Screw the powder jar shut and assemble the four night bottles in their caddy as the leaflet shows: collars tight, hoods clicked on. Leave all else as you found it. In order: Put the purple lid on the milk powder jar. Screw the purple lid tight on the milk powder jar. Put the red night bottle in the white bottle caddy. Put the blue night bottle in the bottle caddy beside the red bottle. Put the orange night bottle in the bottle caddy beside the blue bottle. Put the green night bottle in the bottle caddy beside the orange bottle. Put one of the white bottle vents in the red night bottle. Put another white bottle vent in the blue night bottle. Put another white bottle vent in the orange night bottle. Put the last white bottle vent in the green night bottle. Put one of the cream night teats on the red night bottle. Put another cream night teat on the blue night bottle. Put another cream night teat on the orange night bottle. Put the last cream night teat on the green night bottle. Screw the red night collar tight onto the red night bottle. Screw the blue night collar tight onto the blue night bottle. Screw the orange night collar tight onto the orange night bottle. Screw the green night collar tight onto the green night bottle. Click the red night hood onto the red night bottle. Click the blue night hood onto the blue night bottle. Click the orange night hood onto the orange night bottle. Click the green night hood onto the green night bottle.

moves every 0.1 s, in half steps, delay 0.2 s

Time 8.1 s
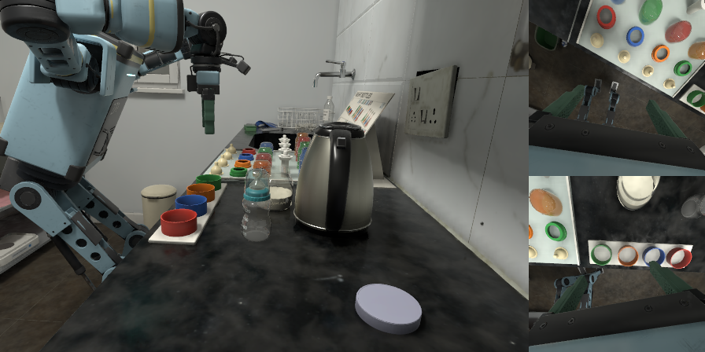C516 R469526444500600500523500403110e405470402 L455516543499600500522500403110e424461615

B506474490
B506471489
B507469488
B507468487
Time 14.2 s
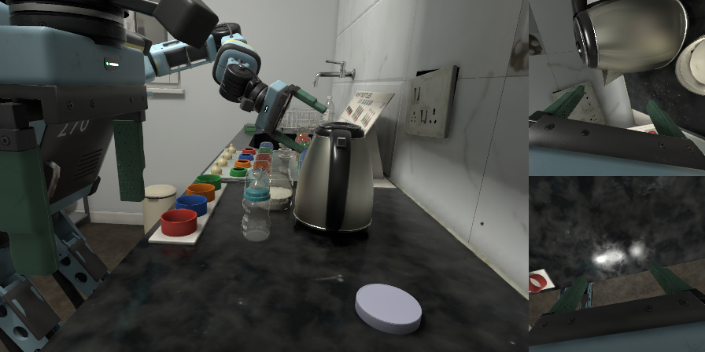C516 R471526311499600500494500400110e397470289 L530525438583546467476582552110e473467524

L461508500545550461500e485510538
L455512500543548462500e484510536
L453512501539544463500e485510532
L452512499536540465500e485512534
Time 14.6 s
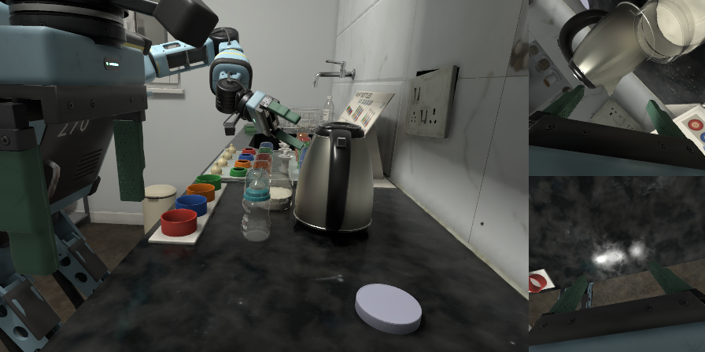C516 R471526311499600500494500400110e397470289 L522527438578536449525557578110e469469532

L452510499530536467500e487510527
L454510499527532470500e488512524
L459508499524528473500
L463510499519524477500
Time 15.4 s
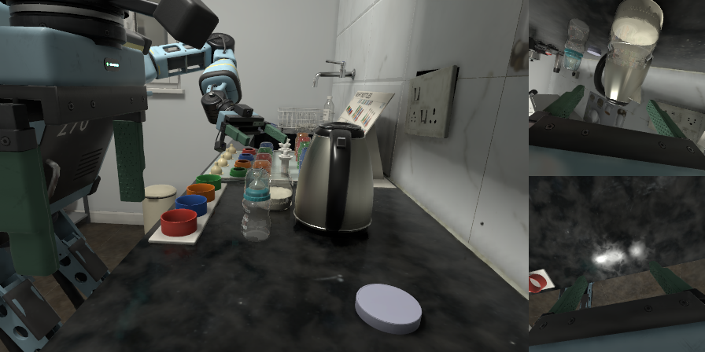C516 R471526311499600500494500400110e397470289 L504531438562529428575504566110e464472543

L497502499501502497500e498510507
Le501502502
L500498500500500500500
hold
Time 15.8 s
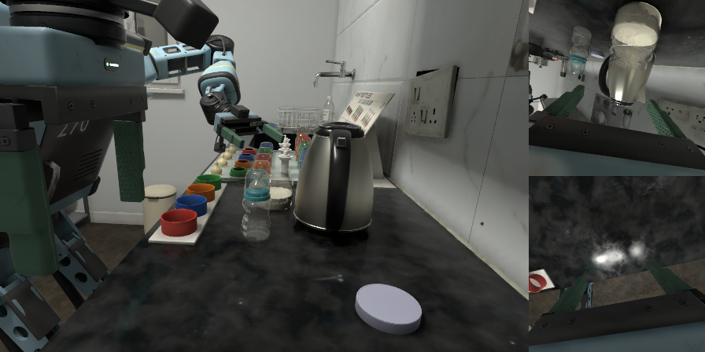C516 R471526311499600500494500400110e397470289 L502532438561529426577500563110e463474544

R499504498500500500490 L501504502
R494512485502504499500 L502522506e501530513
R486524471503506501500 L504538509e500552515
R485532463504508500500 L504538509e498552516
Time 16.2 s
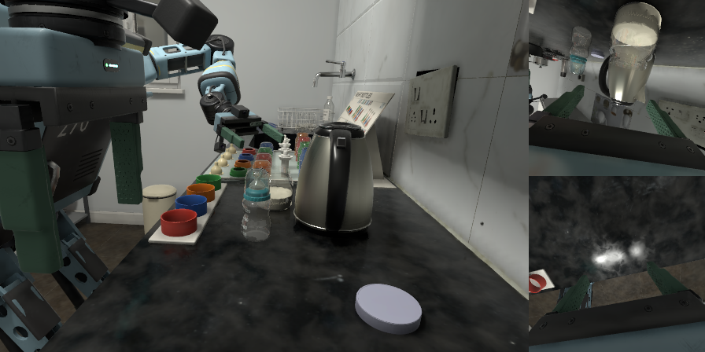C516 R471527311500600500494500400100e397470289 L502532438561529426577500563110e463473544

R485536463504508500500 L501528504e498538511
R486536465504508500500e493628492 L501524502501500502500e498532507
R486542458507512502500e494632502 L503518501e498522507
R481564445510518505500e489614511 L501512502
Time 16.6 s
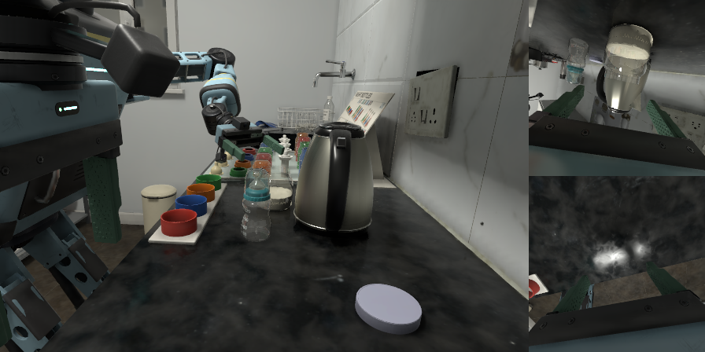C516 R468533303500600503488503401100e393486286 L503539440560529426578500563110e463484547

R484574444516520507500
R497580458520518514500
R509568479521510515500
R516538496513502512500e529480497
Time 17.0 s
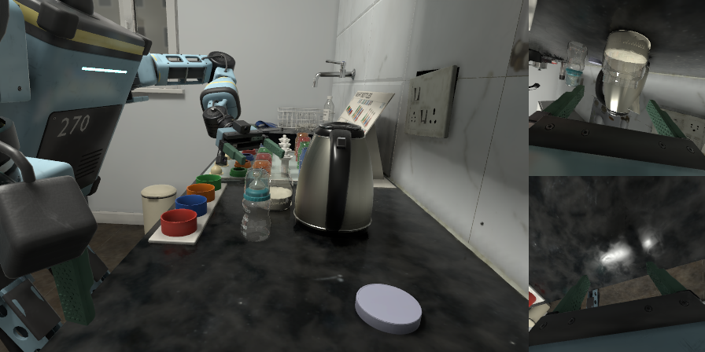C516 R465547293497599515475514404100e392510288 L503541440560530426577500563110e463486548

R517518504508498510500e533502502
R516512507508498510500e538528509
R517514511510496509500
R522514513510494509500
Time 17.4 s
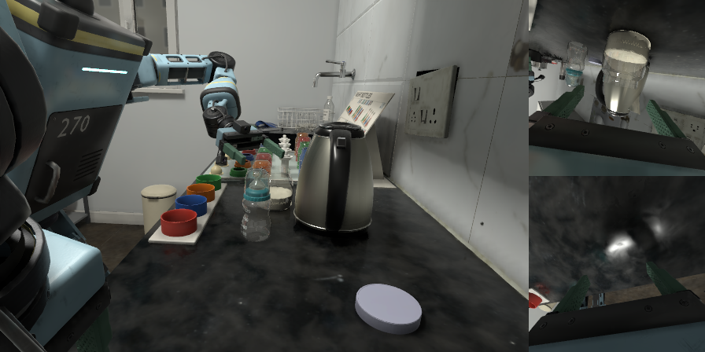C516 R468555292487596525472521406100e397508287 L503541440560530426577500563110e463486548

R535512525510492509500
R553508542511488511500e582524528
R562504549511484513500e589494525
R565496552511482513500e592474526
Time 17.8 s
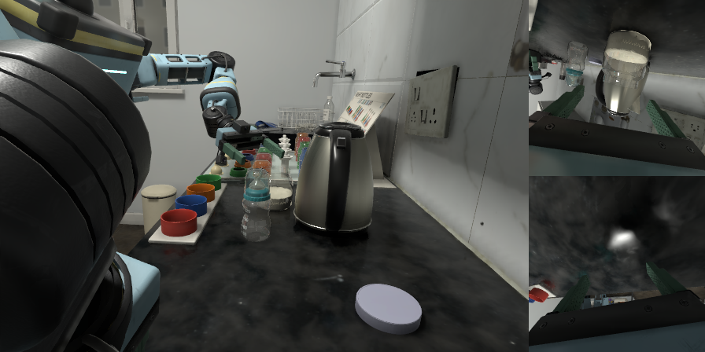C516 R475558297479592532476527407100e408518291 L503541440560530426577500563110e463486548

R566492554511482511500e590468532
R571486556509482505500e588466539
R578486562507480502500e590468549
R581484565506478498500e592468559
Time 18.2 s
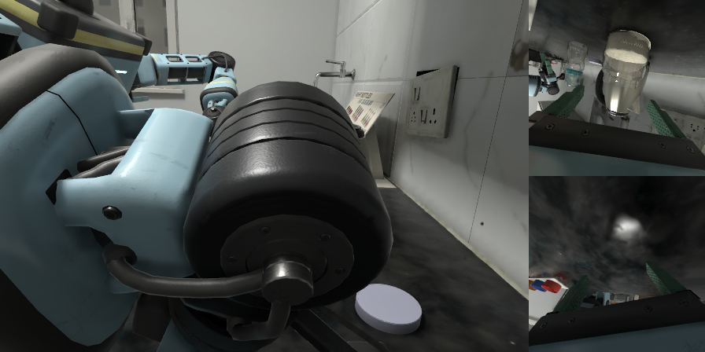C516 R489557308466587535486533406100e429514298 L503541440560530426577500563110e463486548

R581484565505476496500e590468570
R583484564501476491500e584470579
R584488562496476484500e574470579
R587488558492476480500
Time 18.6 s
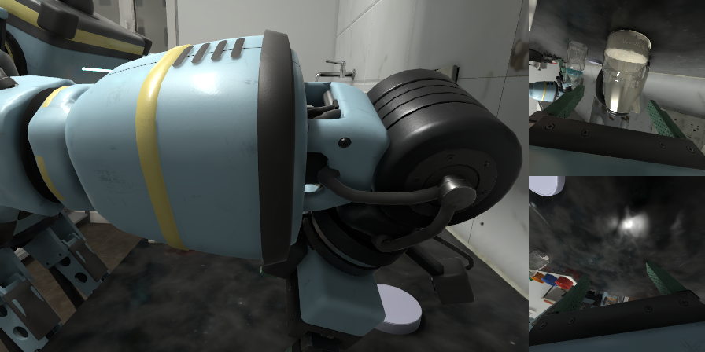C516 R507553322461586533503537407100e449507311 L503541440560530426577500563110e463486548

R588486554491478476500
R578486545487482473500
R564488531482486471500
R556490521479490469500
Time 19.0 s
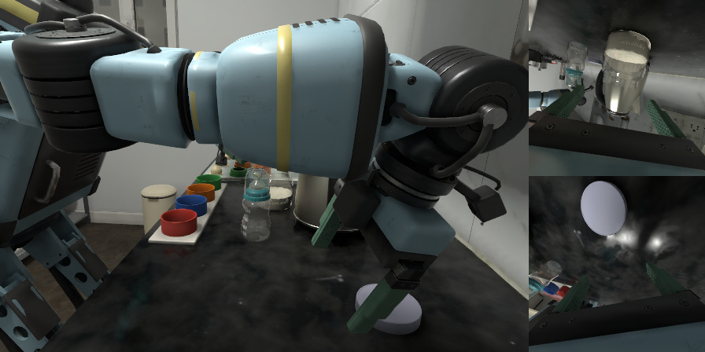C516 R526550335470593522524529407100e464500330 L503541440560530426577500563110e463486548

R551490516479492469500
R544498515483494472500
R537508513486494475500
R524524508490496487500
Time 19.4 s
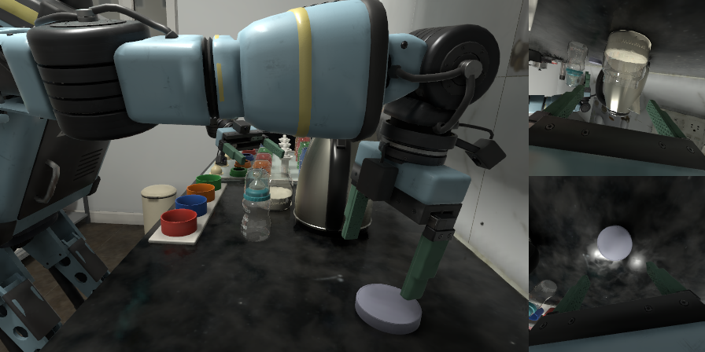C516 R538547339491599505536508407100e466498332 L503541440560530426577500563110e463486548

R512532504496500495500
R505524502
R503508501
hold
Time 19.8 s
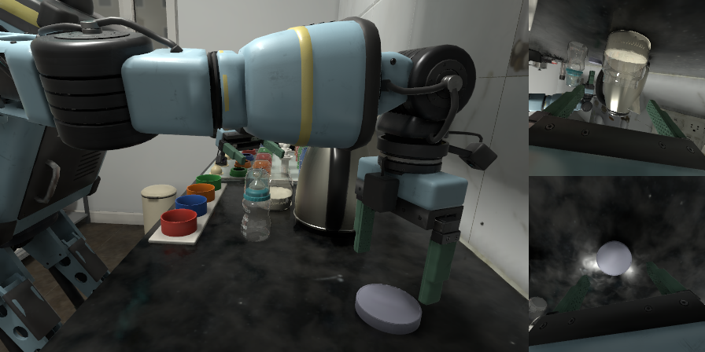C516 R542552341500600500538500407100e466500332 L503541440560530426577500563110e463486548

hold
R501518504 L507518495
R503538507 L515536488499500498500
R505552507 L521550483
R507552506e503516514 L524554480
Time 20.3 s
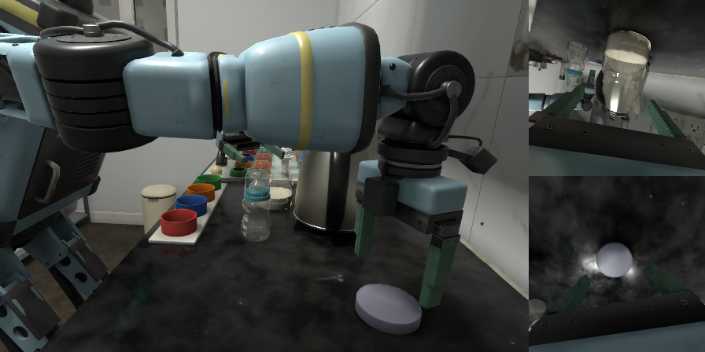C516 R543554341500600500538500407100e466501333 L503543440560530426577500563110e464488547

R503544503 L522550479
R501530502 L516544481
R498516501 L513534484
L510526487
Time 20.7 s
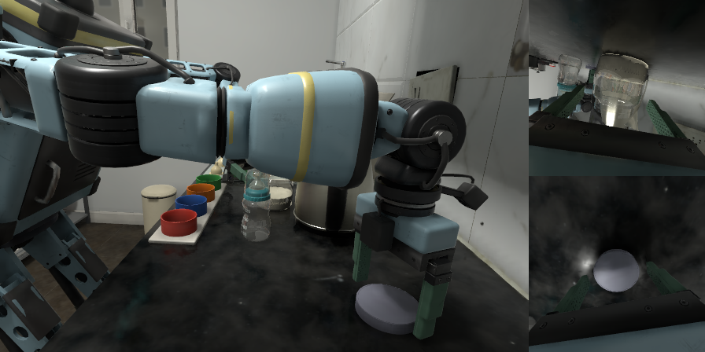C516 R544565343500600500538500407100e467505336 L508554435560529426578500563110e468497542

L506514493
hold
hold
R500500500502500499467 L498500501500500500464
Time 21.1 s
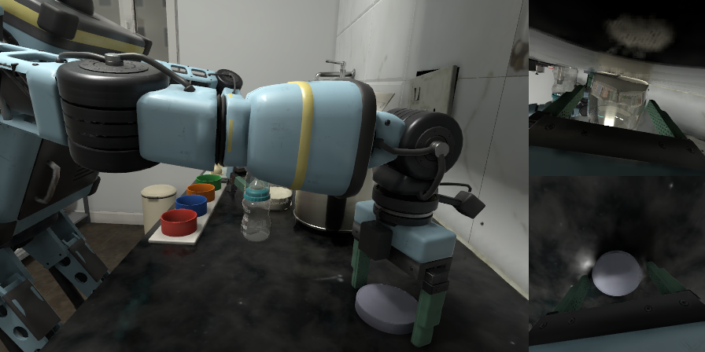C516 R543567343500600500538500407100e467506336 L510560432561529426577500563110e469502538

hold
hold
hold
hold
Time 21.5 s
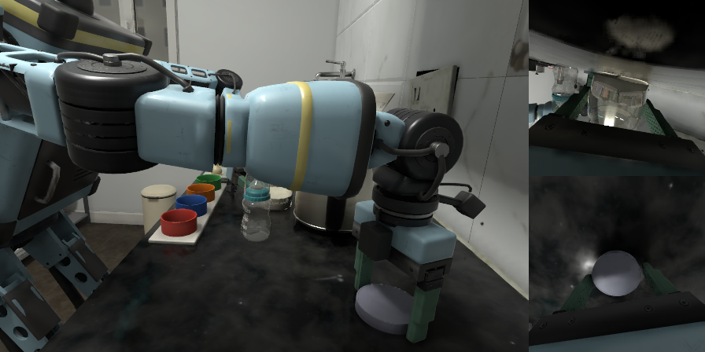C516 R543567343500600501538501407080e466506336 L510559432561529426577500563090e469502538

hold
hold
hold
R500480500500498500500
